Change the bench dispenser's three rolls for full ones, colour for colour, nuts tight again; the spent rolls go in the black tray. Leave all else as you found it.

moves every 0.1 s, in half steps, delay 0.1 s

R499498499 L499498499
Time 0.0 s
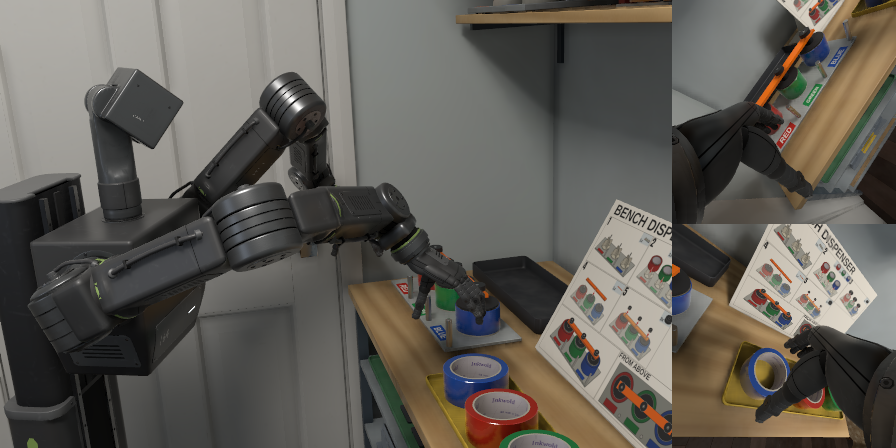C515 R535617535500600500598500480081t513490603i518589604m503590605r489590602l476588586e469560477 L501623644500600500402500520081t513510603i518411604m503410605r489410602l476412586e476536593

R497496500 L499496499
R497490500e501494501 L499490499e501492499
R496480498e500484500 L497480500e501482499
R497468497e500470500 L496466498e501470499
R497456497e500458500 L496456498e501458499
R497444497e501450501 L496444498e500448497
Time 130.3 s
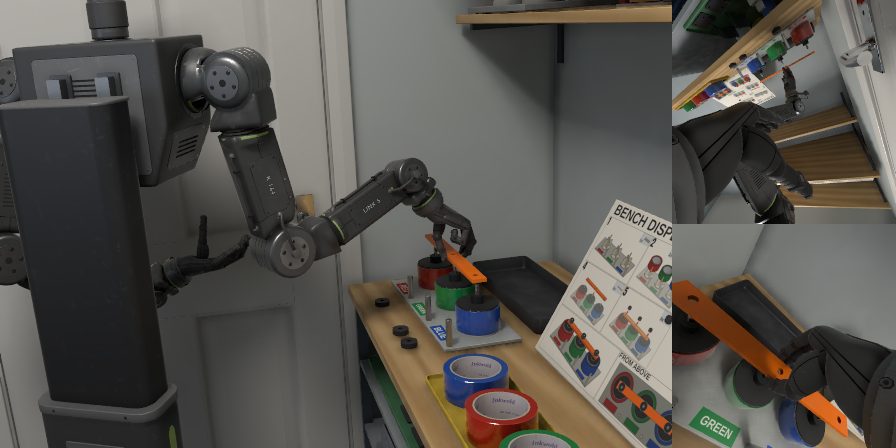C515 R550619619500600500598500518022t513522604i519557605m506557605r491535547l482535543e467597574 L435600622546413516413459525081t513510603i518411604m503410605r489410602l476412586e339594582

R379526448e415504402
R366544444497502500500e421494367
R366562444497502500500e433480350
R378576447e452470354
R405592459499502501500e480466377
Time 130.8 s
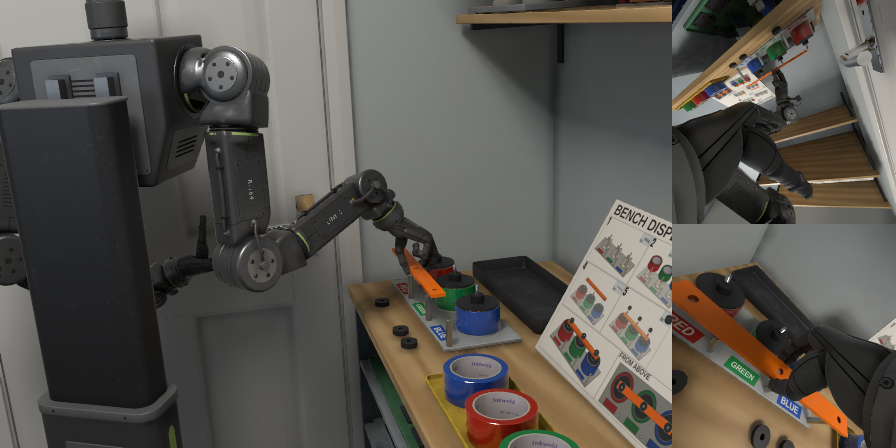C515 R528624610501600498599499517022t513522604i519557605m506557605r491535547l482535542e454597557 L434600622546412516412459525081t513510603i518411604m503410605r489410602l476412586e339594582

R435600473e507470407
R464594484e528478436
R482578492e537484458
R493558495e538490473
R496540496e532492482
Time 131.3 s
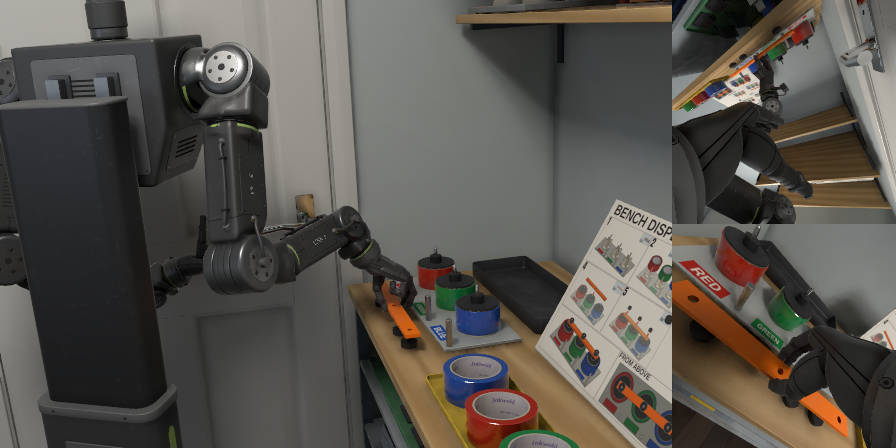C515 R518641606501600497599499516022t513522604i519557605m506557605r491535547l482535542e454592540 L435600622546412516413459525081t513510603i518411604m503410605r489410602l476412586e339594582

R499522499e523494490
hold
hold
hold
R497500500
hold
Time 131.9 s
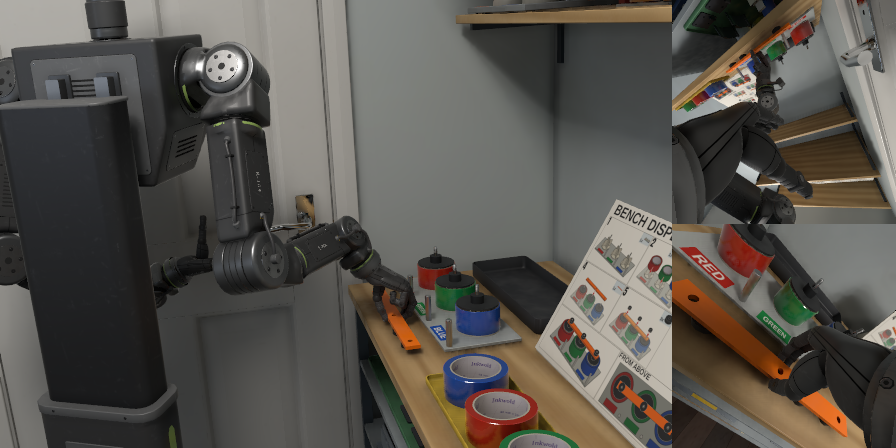C515 R518645606501600497599500516022t513522604i519557605m506557605r491535547l482535542e458591537 L435600622546412516412459525081t513510603i518411604m503410605r489410602l476412586e339594582

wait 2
Rt502516495i500492498m499492497
R500498500t500499500i500499500m500499500e516496494
Ri500501500m500501500e523494490
R500496500t500499500i499502500m500502500
Rt500499500i500503500m500503500e526492487
R499490499t500501500i500501500m500501500
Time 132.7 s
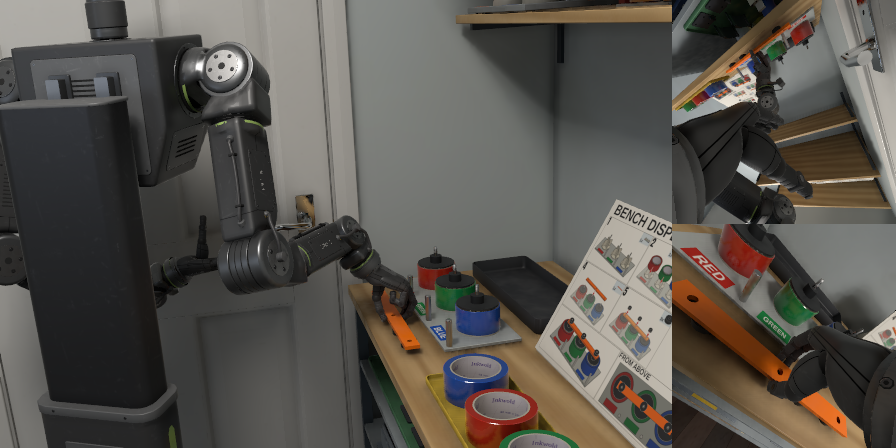C515 R518645606501600497599500516027t513519604i519559605m506559605r491535547l482535542e460590536 L435600622546412516412459525081t513510603i518411604m503410605r489410602l476412586e339594582

R499468501t500495500i500505500m500505500r500500501l500500501e526490487
R500446506500498500500i500504500m500504500r500500503l500499503
R505436520500488500500t500496500r500499503l501497504
R508438536500476500500r500499506l500499503
R514448550500464500500r500499504l501498503
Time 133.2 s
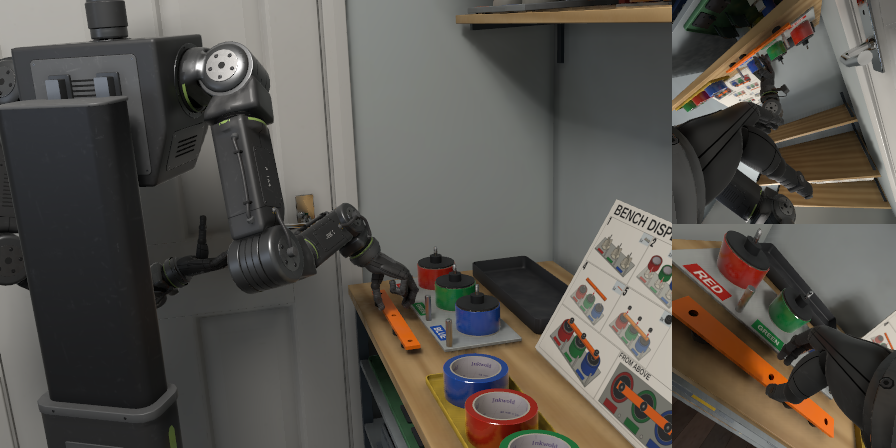C515 R518638607501600497598500518036t513515604i519563605m506563605r492535550l482533546e464589534 L435600622546412516412459525081t513510603i518411604m503410605r489410602l476412586e339594582

R516456559500456500500r500500503
R517462566501452501500r500500502l501499502
R520464569501448501500
R521464570501448501500l500500501
R524464570501448501500r500500501l500500501
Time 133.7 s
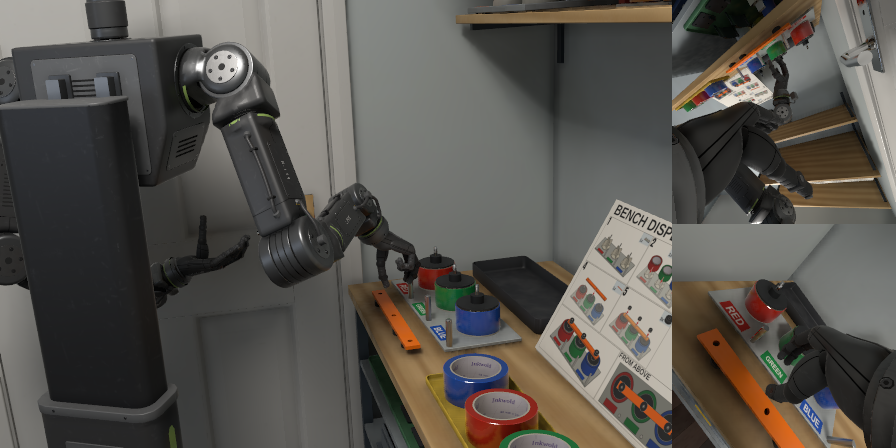C515 R521630619501600498589500546037t513515604i519564605m506564605r492534555l482532549e476587536 L435600622546413516413459525081t513510603i518411604m503410605r489410602l476412586e339594582

R525466569501448501500
R530466568501446501500e592462526
R533466565501446501500l500501501e594456528
R537464564501446501500
R541464560501448501500
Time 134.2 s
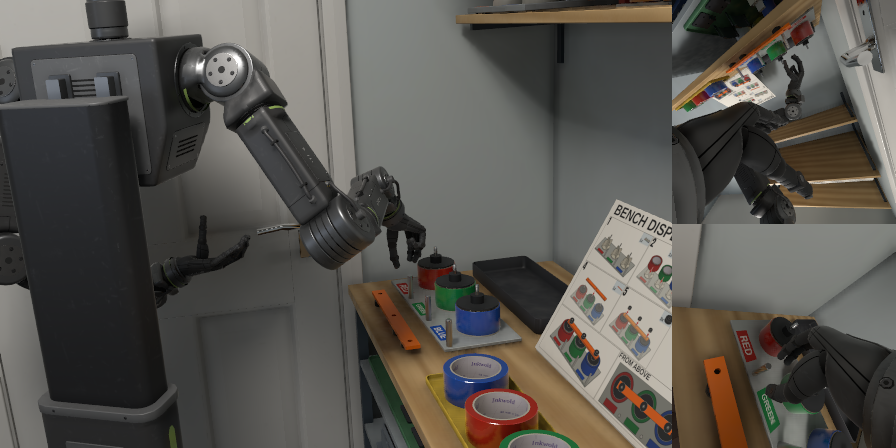C515 R527624632501600498568501573037t513515604i519564605m506564605r492534555l482533550e493581541 L435600622546413516413459525081t513510603i518411604m503410605r489410602l476412586e339594582

R544464557501448501500
R549464556503448503500
R552464553503448503500
R553464552504448502500
R552466547503448500500
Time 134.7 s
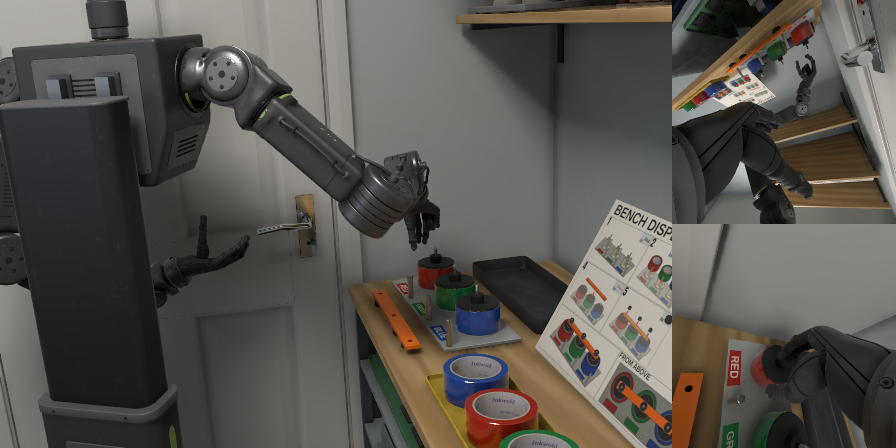C515 R535618643500600498539502592037t513515604i519564605m506564605r492534555l482533550e509571548 L435600622546413516413459525081t513510603i518411604m503410605r489410602l476412586e339594582

R546472542503450500500
R541480536503454500500
R531504528503468500500
R525524524
R514536515
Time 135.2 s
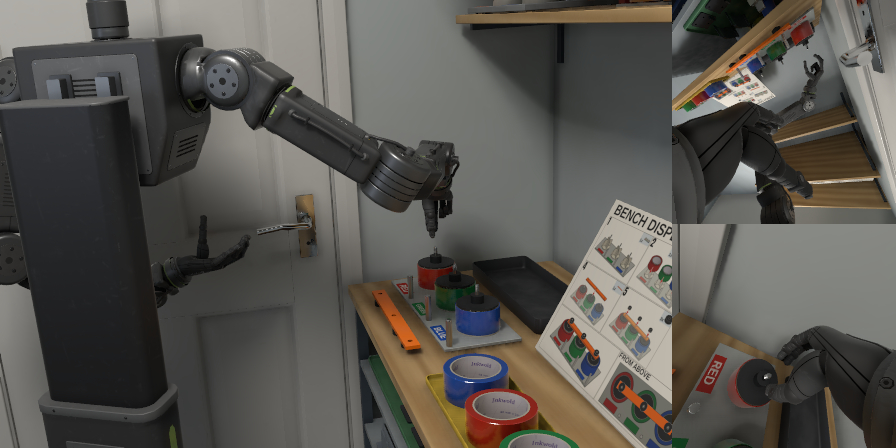C515 R544615650500600499510501599037t513515604i519564605m506564605r492534555l482533550e517564557 L435600622546413516413459525081t513510603i518411604m503410605r489410602l476412586e339594582

R507534507
R501522501
hold
hold
hold
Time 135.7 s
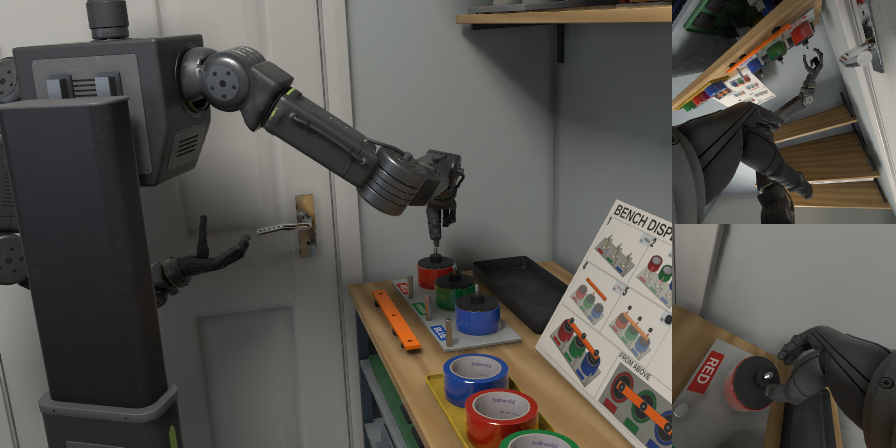C515 R546620652500600500509500600037t513515604i519564605m506564605r492534555l482533550e516566561 L435600622546413516413459525081t513510603i518411604m503410605r489410602l476412586e339594582

hold
R496516501t500502500i500499500m500499500
R493530504t500509499i500496500m500495499r500500499l500500499
R493544504t500502500i500499500m500498500r500499500
R493548501t500510498i500495499m500495498r500500499
R494542500t500498500i501500500m500501500r500500501l501500500
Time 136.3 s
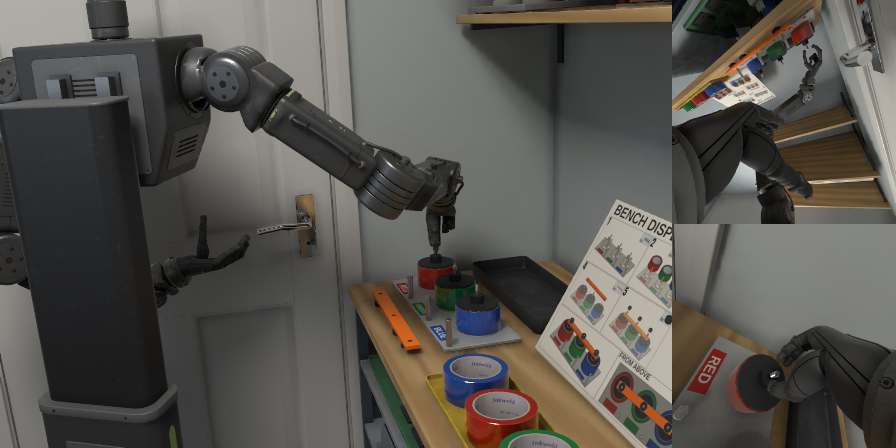C515 R545625652500600500509500600029t513519604i519561605m506561605r492534555l482533550e515568562 L435600622546413516413459525081t513510603i518411604m503410605r489410602l476412586e339594582

R497532497
R499520499l500500501
Rt500497501
hold
Rt500502500i500497500m500498500
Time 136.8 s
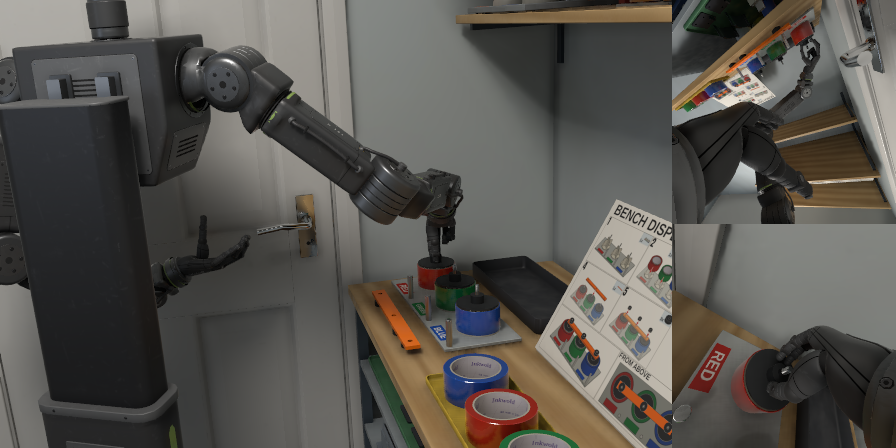C515 R545630652500600500509500600031t513517604i520561605m506561605r492534556l482533550e513570564 L435600622546413516413459525081t513510603i518411604m503410605r489410602l476412586e339594582

Rt500508500i500491500m500492500
Rt500503500i500498500m500498500
Rt500509498i499497499m500497499r500500499l501500499
Rt501515496i499496498m499496498r500500497l501500498
Rt502521493i499492497m499493497
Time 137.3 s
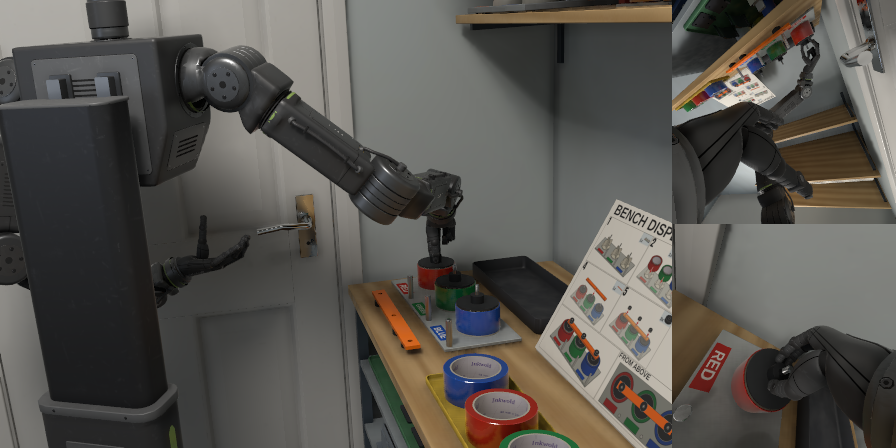C515 R545631652500600500509500600022t513522604i520556605m506557604r492534555l482533550e513570564 L435600622546413516413459525081t513510603i518411604m503410605r489410602l476412586e339594582

Rt502519494l501500498
Rt502520494i499493499m500493498r500500498l500500498
Rt501519494i499493499r500500498
Rr500500498l500500498
Rr500500498l500500498
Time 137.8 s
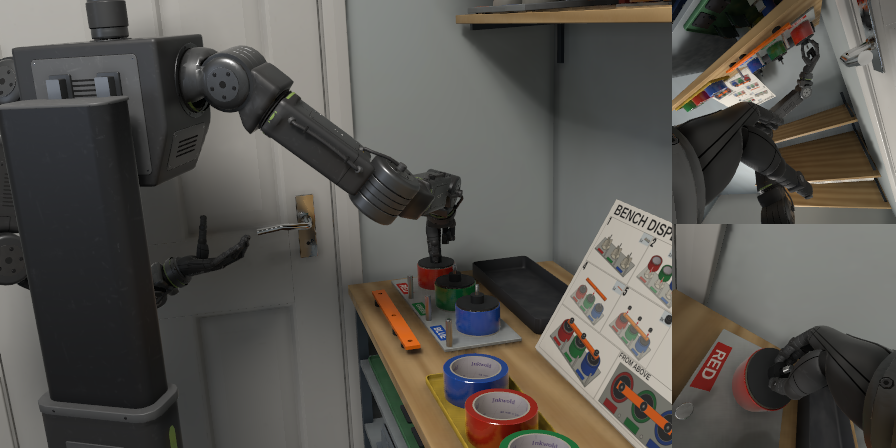C515 R545631652500600500509500600018t513524604i520553605m505555604r492534552l482533547e513570564 L435600622546413516413459525081t513510603i518411604m503410605r489410602l476412586e339594582

Rr500500498
hold
Rr500500498l500501498
hold
R499494501
R499482501
R499466501r500501499l500501499
R499454501
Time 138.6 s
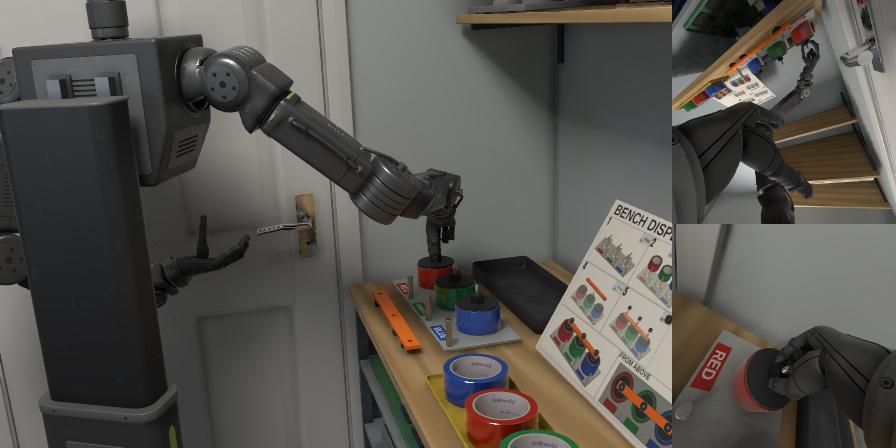C515 R545630652500600500509500600018t513524604i520553605m505555604r492534548l482534544e513570564 L435600622546413516413459525081t513510603i518411604m503410605r489410602l476412586e339594582

R499446501
R499440501
R500438494r499501499
R506450468500512500500
R513464434500526500500
